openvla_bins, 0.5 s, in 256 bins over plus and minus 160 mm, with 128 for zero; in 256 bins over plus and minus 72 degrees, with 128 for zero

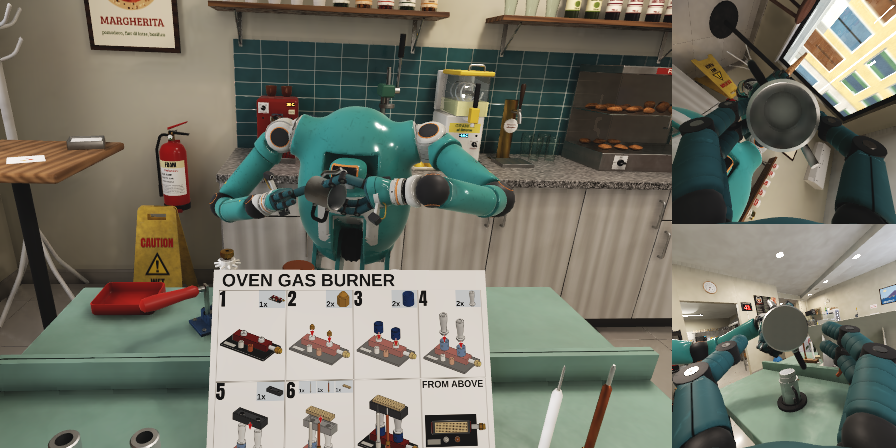R -80 -82 1130, 64 -13 -76, -68 36 -64, 82, tips 0 -50 145, 12 49 147, -12 49 146. L -4 -71 1061, -90 0 43, -35 -57 -74, 59, tips 0 38 145, 12 -38 147, -12 -37 146. Base. Camera 570, 4 -94 -35

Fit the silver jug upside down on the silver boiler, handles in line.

128 128 128 128 128 128 165 128 128 128 128 128 128 128 128 128 127 128 129 128 129 129 89 128 128 128 128 128 128 128 128 128 128 128 128
